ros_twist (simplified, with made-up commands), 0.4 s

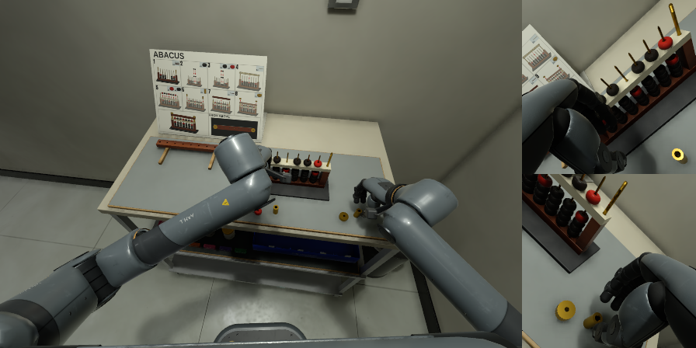R 442 -295 73, 1 0 -100, 100 2 1, 27, tips 17 25 124, 25 68 125, 6 68 125, -13 40 66. L 500 -12 138, 1 0 -100, -97 25 -1, 34, tips 17 -22 124, 26 -72 124, 6 -72 125, -13 -40 66. Camera 125 -2 634, 62 -2 -79, -3 -100 0

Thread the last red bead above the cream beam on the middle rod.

right_twist: {linear: {x: 0.000, y: 0.000, z: 0.000}, angular: {x: 0.00, y: 0.00, z: 0.00}}
right_gripper: {position: 0.027}
right_thumb: {thumb_x: 0.000, thumb_y: 0.000, thumb_z: 0.000}
right_index: {index_x: 0.000, index_y: 0.000, index_z: 0.000}
right_middle: {middle_x: 0.000, middle_y: 0.000, middle_z: 0.000}
right_ring: {ring_x: 0.000, ring_y: 0.000, ring_z: 0.000}
left_twist: {linear: {x: -0.083, y: 0.019, z: -0.154}, angular: {x: 0.00, y: 0.01, z: -0.14}}
left_gripper: {position: 0.033}
left_thumb: {thumb_x: 0.000, thumb_y: 0.000, thumb_z: 0.000}
left_index: {index_x: 0.000, index_y: 0.000, index_z: 0.000}
left_middle: {middle_x: 0.000, middle_y: 0.000, middle_z: 0.000}
left_ring: {ring_x: 0.000, ring_y: 0.000, ring_z: 0.000}
